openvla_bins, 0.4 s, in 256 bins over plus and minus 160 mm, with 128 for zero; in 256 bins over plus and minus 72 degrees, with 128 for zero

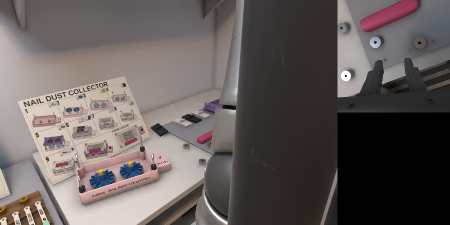R 234 47 832, -19 73 66, 91 -11 39, 32. Base. Camera 492, -5 -92 -39

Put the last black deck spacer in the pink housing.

206 123 172 144 113 124 73 128 128 128
